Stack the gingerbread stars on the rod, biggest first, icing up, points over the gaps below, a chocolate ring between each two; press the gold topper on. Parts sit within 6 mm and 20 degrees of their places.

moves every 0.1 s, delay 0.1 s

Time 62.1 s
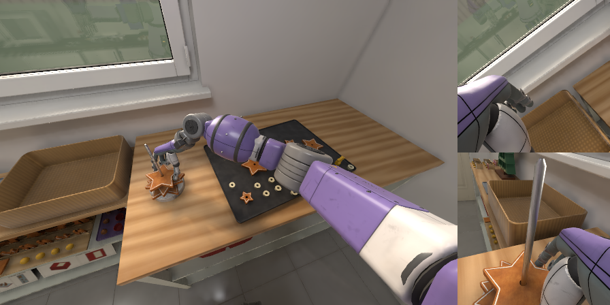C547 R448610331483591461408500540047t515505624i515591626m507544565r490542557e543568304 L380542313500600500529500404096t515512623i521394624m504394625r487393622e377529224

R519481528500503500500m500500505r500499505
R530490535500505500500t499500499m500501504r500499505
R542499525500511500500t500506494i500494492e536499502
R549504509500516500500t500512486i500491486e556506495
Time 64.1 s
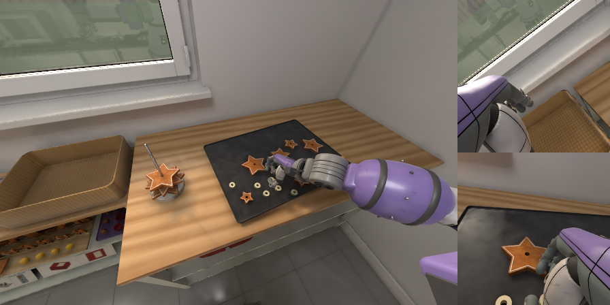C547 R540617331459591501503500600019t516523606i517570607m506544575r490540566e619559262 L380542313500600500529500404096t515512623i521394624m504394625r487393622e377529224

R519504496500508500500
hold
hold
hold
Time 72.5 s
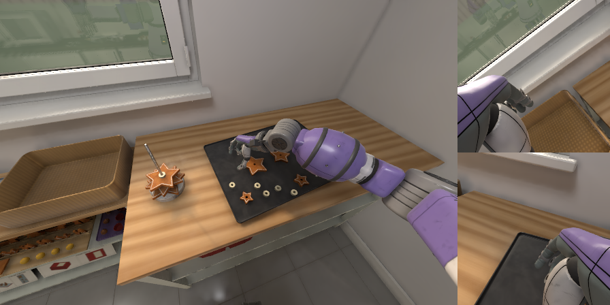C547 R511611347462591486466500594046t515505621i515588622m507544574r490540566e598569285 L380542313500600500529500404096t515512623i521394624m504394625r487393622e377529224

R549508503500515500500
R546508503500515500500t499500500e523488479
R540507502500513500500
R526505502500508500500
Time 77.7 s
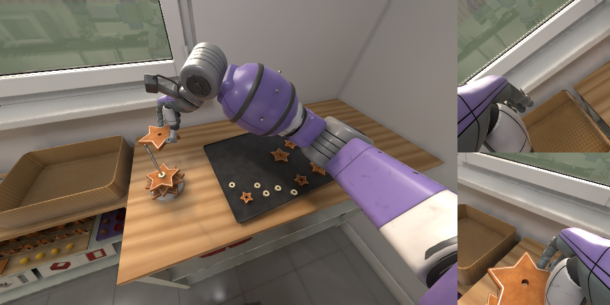C547 R457568332465591479448500586037t516511614i515582613m507545562r490543556e557556309 L380542313500600500529500404096t515512623i521394624m504394625r487393622e377529224

R477502493500499501500
R487503496e491498500
R495505498
R499506500
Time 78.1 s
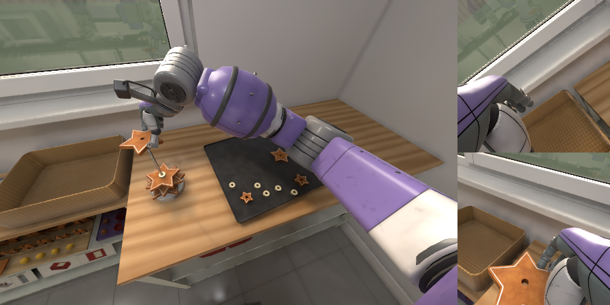C547 R448570330465591478447500585037t517511614i515582613m507545562r490543556e548556310 L380542313500600500529500404096t515512623i521394624m504394625r487393622e377529224

R500509500
R501510500
R501515500
R500522500
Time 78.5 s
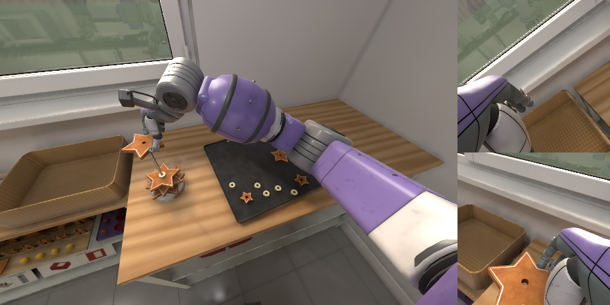C547 R448574330464591478447500585037t517511614i515582613m507545562r490543556e548558309 L380542313500600500529500404096t515512623i521394624m504394625r487393622e377529224

R500531500
R500538500
R500541500
R500541500
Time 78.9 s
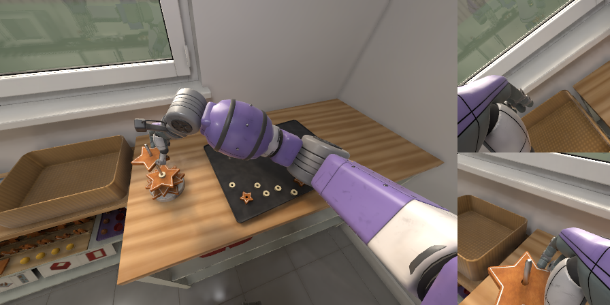C547 R448588330465591478447500585037t517511614i515582613m507545562r490543556e550565306 L380542313500600500529500404096t515512623i521394624m504394625r487393622e377529224

R500539500e503516492
R500535500e503513493
R500527500t499511499
R500517500t500507499i501493498
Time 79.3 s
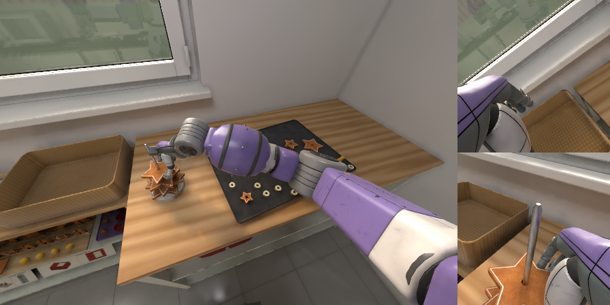C547 R448604329465591478447500585037t517511614i515582613m507545562r490543556e551572302 L380542313500600500529500404096t515512623i521394624m504394625r487393622e377529224

Rt500502500i500498500
Rt501499501i500500501
Rt501499503i500501503
Rt500499503i500502504
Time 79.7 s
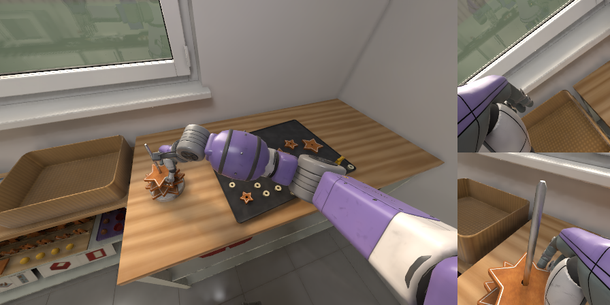C547 R448607329464591478447500585039t516510614i515583614m507545562r490543556e551574301 L380542313500600500529500404096t515512623i521394624m504394625r487393622e377529224

Rt500498505i500502505
Rt500497507i500504507
hold
Rt500499502m500499503r500499503
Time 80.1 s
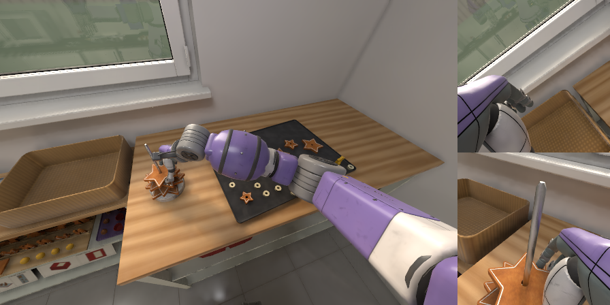C547 R448607329464591478447500585044t517507621i515587621m507545562r490543556e551574301 L380542313500600500529500404096t515512623i521394624m504394625r487393622e377529224

R505491503t499499500m500498507r500499505
R511479507m500498508r500499505
R524480512m500499507r500499505
R538489517t499500499i500500498m499501506r500498506
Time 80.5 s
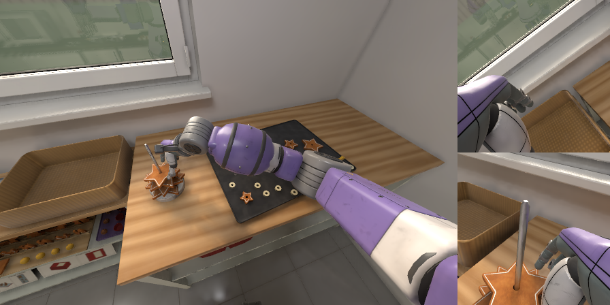C547 R452601332464591478447500585044t516506622i515588623m507543569r490542561e553572302 L380542313500600500529500404096t515512623i521394624m504394625r487393622e377529224

R548499515500501499500t499504494i500494490e541495497
R550507507t500511485i501489485e545498491
R550514499500502500500t501512485i501489487m500500501e546502484
R549519493500502500500t502510490i502490494e546504479
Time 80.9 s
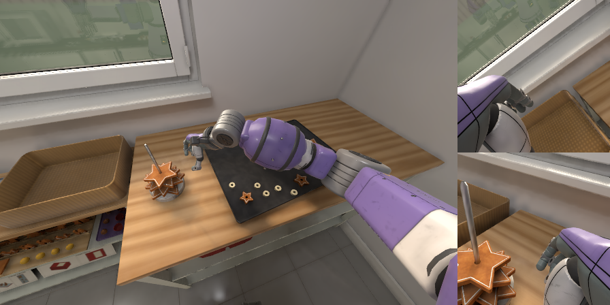C547 R472602336465591479449500586033t515513613i515579611m506544574r490540566e570570301 L380542313500600500529500404096t515512623i521394624m504394625r487393622e377529224

R548521490500502500500t500503499i500502500
R548521489500502500500t500503499i501496499m500500499r500500499
R547520490500502499500i500497499m501500500r500501500
R546521490499502499500t501504498r500501500
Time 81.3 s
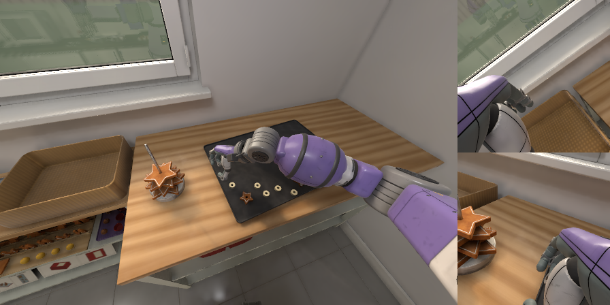C547 R494611332464591481452499588024t516520607i517574608m506544574r490540566e590572290 L380542313500600500529500404096t515512623i521394624m504394625r487393622e377529224

R544520490499502500500t500499500i500499500r500500501
R539517491500502500500t500502499i500497499m500500499r500500499
R526511495t500500501i500499500m499500500r500499500
R509504498t500501500i500498500
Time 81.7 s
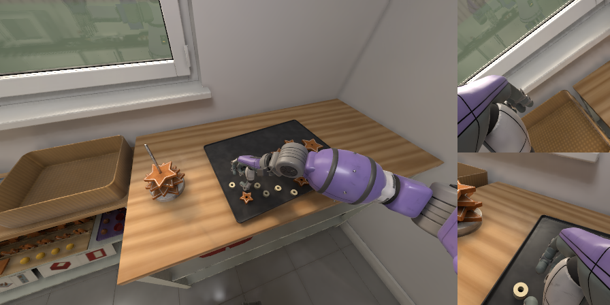C547 R512619328464591482455500589020t516522606i517570607m507544574r490541566e605569278 L380542313500600500529500404096t515512623i521394624m504394625r487393622e377529224

Ri500501501
Rt500501500
hold
R493504500
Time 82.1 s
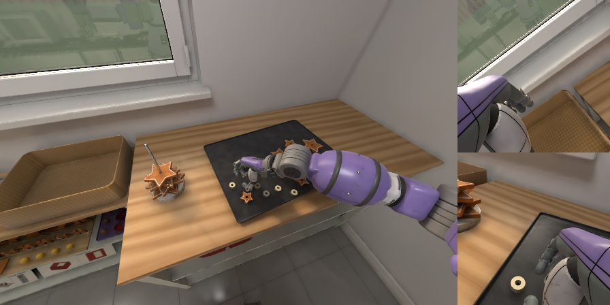C547 R513619328464591482454500589019t516523607i517570608m506543574r490540566e606568277 L380542313500600500529500404096t515512623i521394624m504394625r487393622e377529224

R483510500e487509508
R481513499
R487513500
R493514499
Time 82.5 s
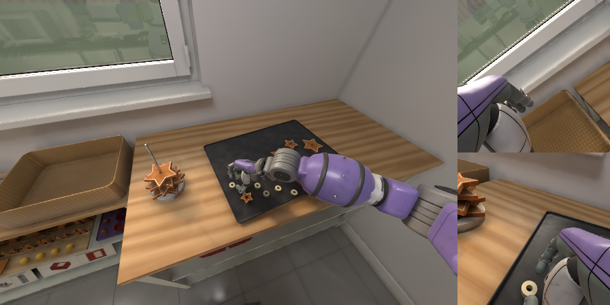C547 R507624328464591481454500589019t516523607i517570608m506544574r490540566e602571279 L380542313500600500529500404096t515512623i521394624m504394625r487393622e377529224

R497514499t501501500i500499500
R499509499t501505500i500495500
R500504500
Ri500495500
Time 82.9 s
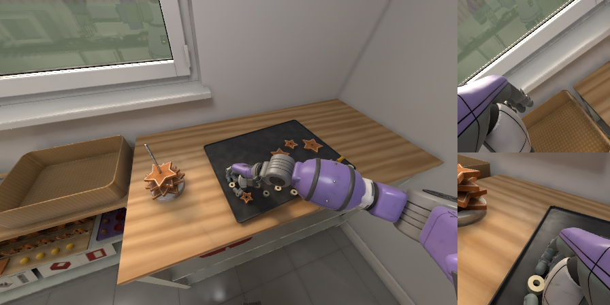C547 R505628328464591482454500589015t517525607i517568608m506543574r490540566e600575279 L380542313500600500529500404096t515512623i521394624m504394625r487393622e377529224

Ri501495500
R500502500t500502500i501495500
Rt500502500i501495500
Rt499503500i500495500
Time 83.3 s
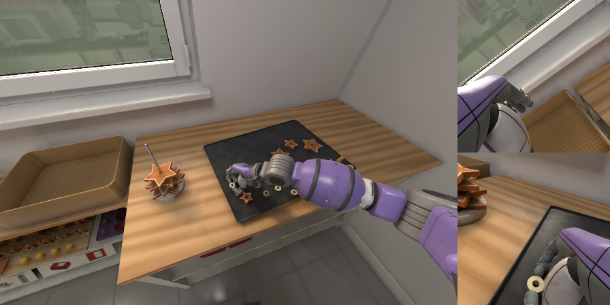C547 R505628328464591482454500589010t518528606i518563608m506543574r490540566e600575279 L380542313500600500529500404096t515512623i521394624m504394625r487393622e377529224

R500494500t499500499i500499499
R500484500t499503499i500497498m500500498r500501498
R493471501500498500500t501504498i501496497m500500497r500500497
R484462502500495500500t500502499i500498499
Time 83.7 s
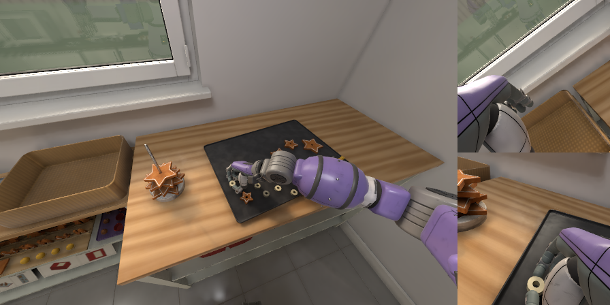C547 R505623328464591481454500589008t517529606i518561608m506543573r490540565e600574279 L380542313500600500529500404096t515512623i521394624m504394625r487393622e377529224

R475460503500493500500i501497499m500500497r500500497
R469460504500492500500m500500497r500500497
R466460504500491500500t500501500m500500497
R466459504500490500500m500500497r500501498e472484530
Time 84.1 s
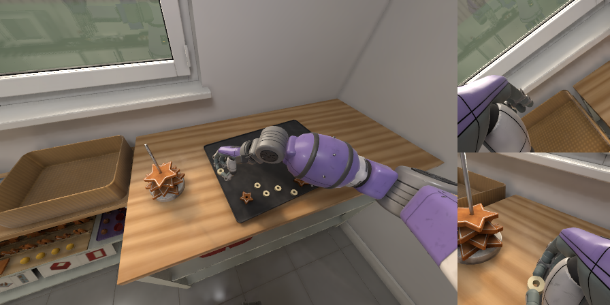C547 R494606329466591478445500583008t517530606i518562608m506544569r490540561e594570288 L380542313500600500529500404096t515512623i521394624m504394625r487393622e377529224

R466459504500490500500
R465460504500490500500
R464460504500490500500
R465460504500491501500
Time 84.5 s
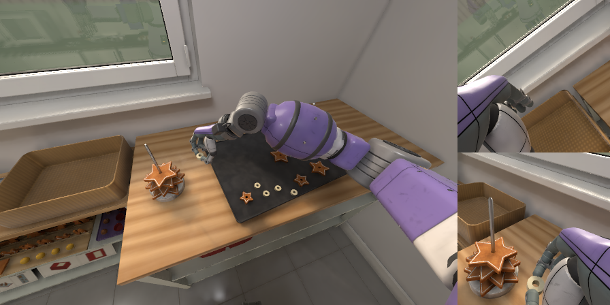C547 R478588330470592473433500574008t518530607i518562608m506544567r490541560e581563301 L380542313500600500529500404096t515512623i521394624m504394625r487393622e377529224

R462463503500490501500
R458470502500490500500
R457480500500491500500
R459489497500491500500
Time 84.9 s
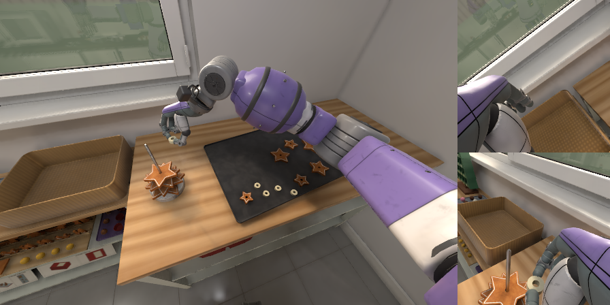C547 R461573331475591468422500563008t518530607i518562608m506544567r490541560e563555309 L380542313500600500529500404096t515512623i521394624m504394625r487393622e377529224

R472496497500494500500t501502499i500496499r500500499
R489499499
Rt500501499
hold
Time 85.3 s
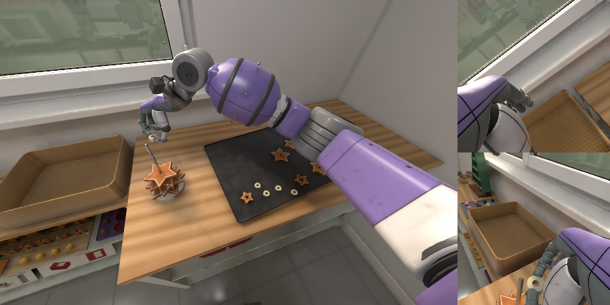C547 R452571330477591466418501557008t518530607i518562608m506544567r490541559e550552311 L380542313500600500529500404096t515512623i521394624m504394625r487393622e377529224

hold
R493500497
R484501493e489496501
R484502493
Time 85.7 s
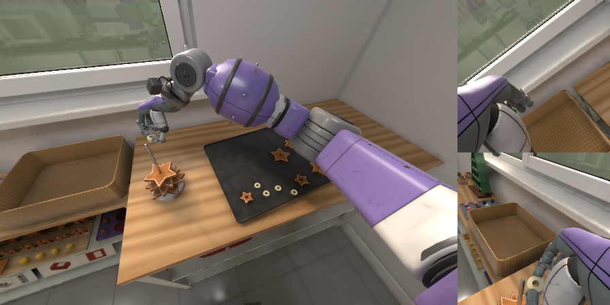C547 R449571330477591466418500557008t518530606i518562608m506543567r490541559e550552311 L380542313500600500529500404096t515512623i521394624m504394625r487393622e377529224

R490504496
R496506498
R500508499
R501510500
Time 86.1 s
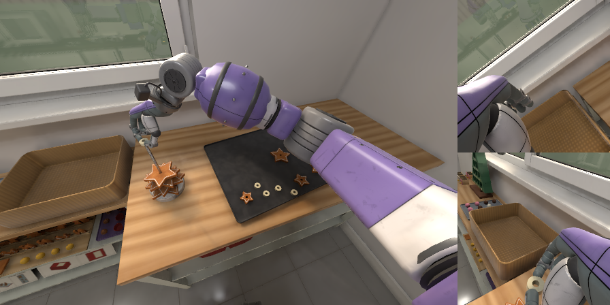C547 R446573328477591466418500557008t518530606i518562608m506543567r490541559e546551311 L380542313500600500529500404096t515512623i521394624m504394625r487393622e377529224

R500513501
R500523500
R500534500
R500539500
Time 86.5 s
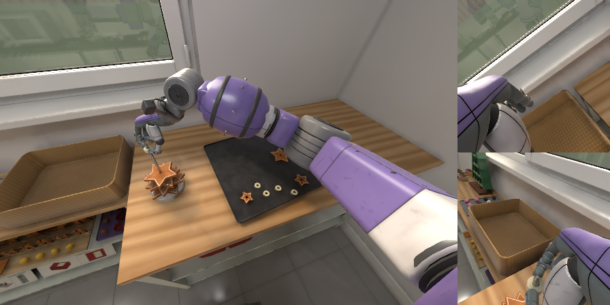C547 R446582328477591466418500557008t518530606i518562608m506543567r490541559e547555310 L380542313500600500529500404096t515512623i521394624m504394625r487393622e377529224

R500541500
R500540500
R500536500
R500529500e501510495
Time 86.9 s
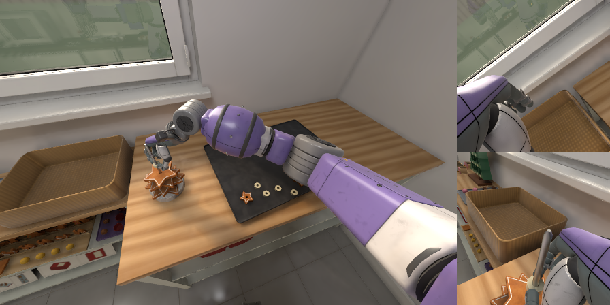C547 R446599328477591466418500557008t518530606i518562608m506543567r490541559e547564306 L380542313500600500529500404096t515512623i521394624m504394625r487393622e377529224

R501519500
R501509500i500498499
Rt500499500i500501500
R500500500
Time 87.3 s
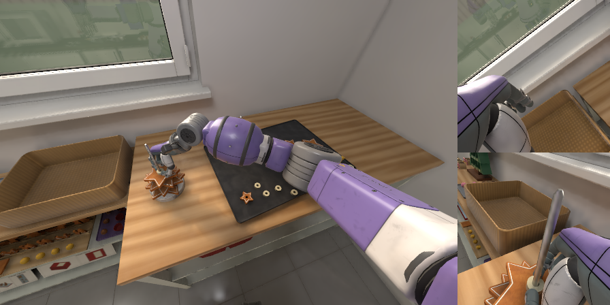C547 R446606328477591467418500557008t518530606i518562609m506543567r490541559e547568305 L380542313500600500529500404096t515512623i521394624m504394625r487393622e377529224

Rt500498500i500502500
Rt500497500i500502500
Rt499495500i499504500
Rt499495500i499507499m500500503r500499503
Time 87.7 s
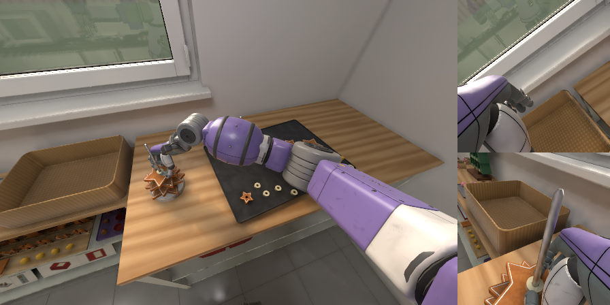C547 R446606328477591467418500557012t518527606i518564609m506543567r490541559e547568305 L380542313500600500529500404096t515512623i521394624m504394625r487393622e377529224

Rt499498500i499505499m500500505r500499505
Rm500500506r500499505
R503491504r500500504
R507480511m500500503
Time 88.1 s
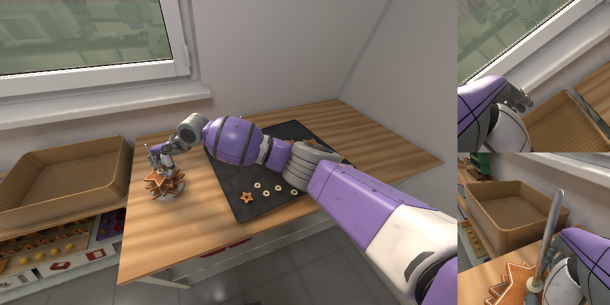C547 R446606328477591466418500557018t517524606i517570608m506543572r490540564e547568305 L380542313500600500529500404096t515512623i521394624m504394625r487393622e377529224

R518479521500501500500
R529486531500503500500t500499500i500501500r500500501
R539493533500506500500t499494500i499506500
R546497527500510500500t498488505i498512505
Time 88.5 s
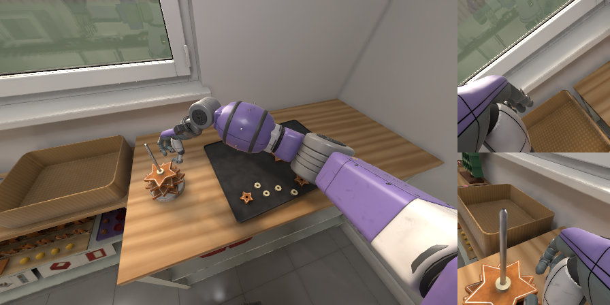C547 R455598339476591468420500560018t517524606i517571608m506543574r490540566e552564307 L380542313500600500529500404096t515512623i521394624m504394625r487393622e377529224

R550501519500514500500t498487510i498514510
R551503512500517500500e548501489
R552504509500518500500i500504505
R553504509500518500500t499498502
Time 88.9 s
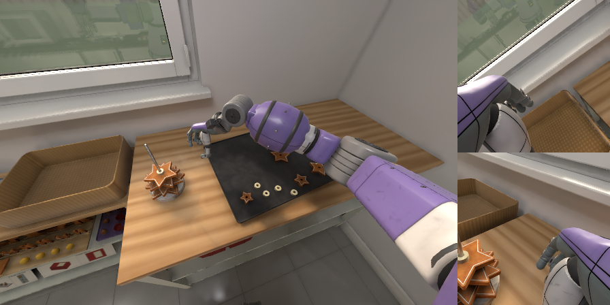C547 R477599347469591474436500577039t515510616i515585617m506543574r490540566e570564304 L380542313500600500529500404096t515512623i521394624m504394625r487393622e377529224

R552504509500518500500t500499501
R552504509499518500500
R551504509499517500500
R552504509500518499500e533494479
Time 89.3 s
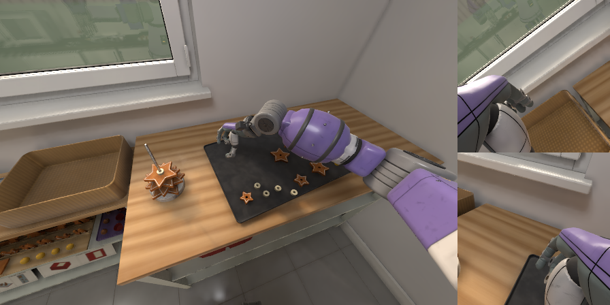C547 R500601351462591483459500591040t515509617i515585618m506543574r490540566e589565295 L380542313500600500529500404096t515512623i521394624m504394625r487393622e377529224

R553504509500518499500e532492479
R552504509500518500500e529492478
R552504509500518500500
R553503509500518500500
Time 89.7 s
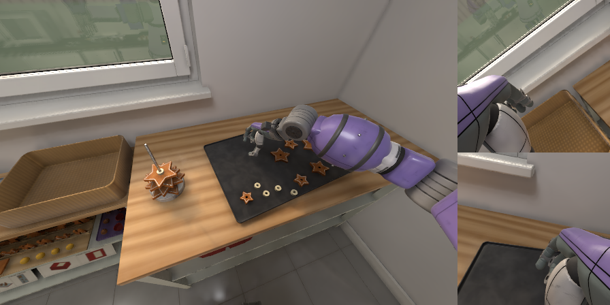C547 R523602355460591495486500599040t515509617i515585618m506543574r490540566e603562286 L380542313500600500529500404096t515512623i521394624m504394625r487393622e377529224

R552505509500518500500
R552504509500518500500
R553504509500519499500
R552504510500519499500
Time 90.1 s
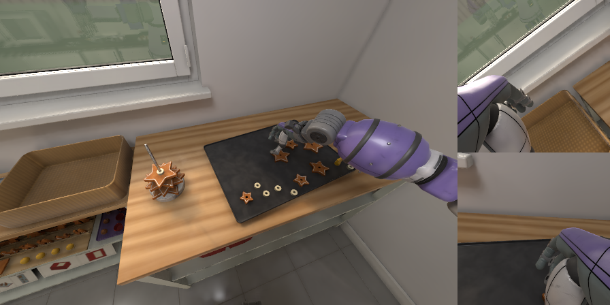C547 R547604360459591506514500599040t515509617i515585618m506543574r490540566e612559276 L380542313500600500529500404096t515512623i521394624m504394625r487393622e377529224

R550504509500518500500
R551504509500518500500e510489489
R552504509500518500500
R552503509500518500500
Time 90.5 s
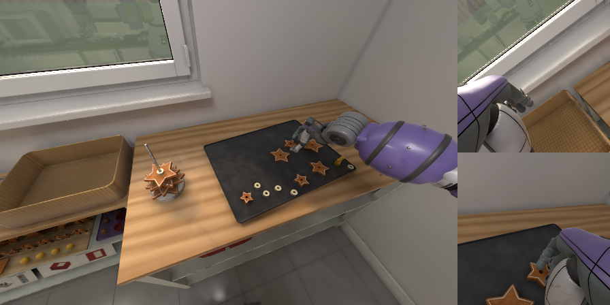C547 R570606364463591517541500591040t515509617i515585618m506543574r490540566e617555270 L380542313500600500529500404096t515512623i521394624m504394625r487393622e377529224

R550506509499518500500
R549508509500518499500
R546510508500516499500
R542511508500515500500
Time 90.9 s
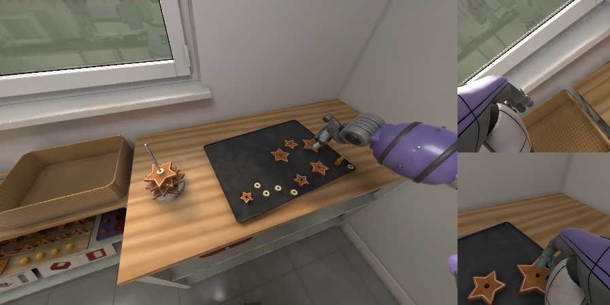C547 R592609368469591526564500577040t515509617i515585618m506543574r490540566e619553267 L380542313500600500529500404096t515512623i521394624m504394625r487393622e377529224

R528509506500510500500
R510505502500504499500
R501501500
hold
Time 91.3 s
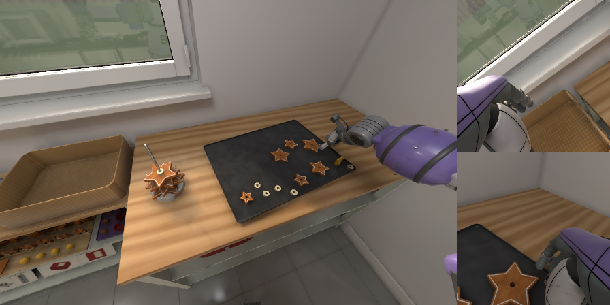C547 R602612371472591529573500569040t515509617i515585618m506543574r490540566e619554268 L380542313500600500529500404096t515512623i521394624m504394625r487393622e377529224

hold
R500508508
R500520518
R500525521e484515518
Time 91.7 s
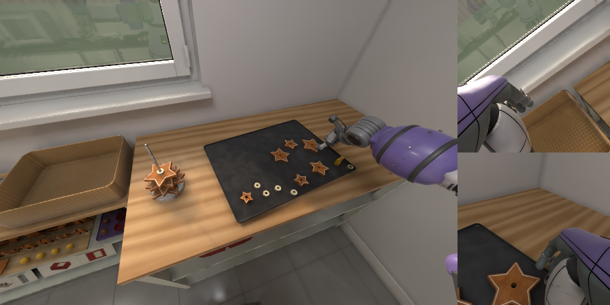C547 R602614373472591529573500569040t515509617i515585618m506543574r490540566e618556269 L380542313500600500529500404096t515512623i521394624m504394625r487393622e377529224

R500522516
R500520510
R500518504t500500498i500499498
R499513501t500505492i500495492
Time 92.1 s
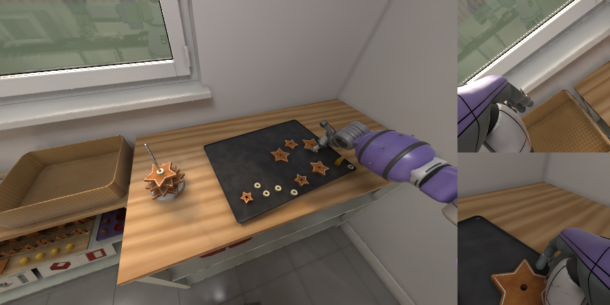C547 R602624379472591529572500569040t515509617i515585618m506543574r490540566e611562275 L380542313500600500529500404096t515512623i521394624m504394625r487393622e377529224

R499507501
R499505501t501505493i501496493
R500503501t500502499i500499500
R500502500t500503502i500496501m500500499r500500499
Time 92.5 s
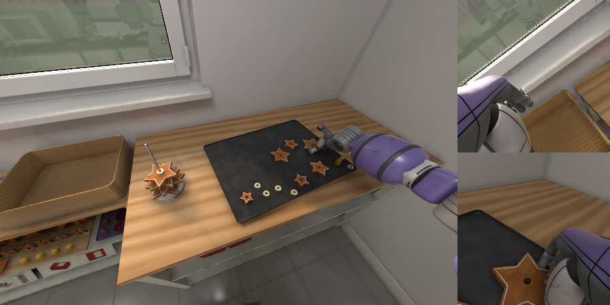C547 R602627379472591529572500569034t516513609i515581610m506543574r490540566e610564276 L380542313500600500529500404096t515512623i521394624m504394625r487393622e377529224

Rt500506502i501492501m500500497r500500497
Rt500508501i501490499
Rt500508500m500500497r500500497
Rt499509499i501491498m500500497r500500497
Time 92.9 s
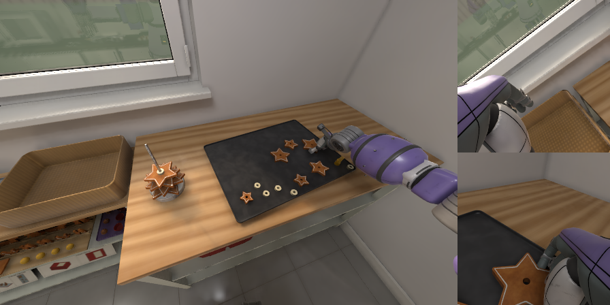C547 R602627380472591529573500569032t516514611i515580611m506543572r490540563e610564276 L380542313500600500529500404096t515512623i521394624m504394625r487393622e377529224

R499495500m500500497
R499484500m500500497r500500497
R500470501m500500497r500501497
R499460500
